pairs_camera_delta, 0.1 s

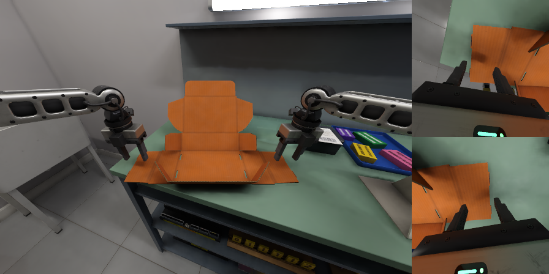R 283 69 482, -7 83 56, 99 0 12, 60. L -247 69 482, 6 83 56, 99 1 -13, 60. Base. Head 0 35. Camera 1238, 0 -82 -57

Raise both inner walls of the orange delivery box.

R: position x=+0 y=+21 z=+16 rotation rx=-0.1 ry=+0.0 rz=+0.0 | L: position x=+1 y=+21 z=+17 rotation rx=-0.1 ry=+0.0 rz=+0.1 | head pan=+0.1 tilt=-0.2
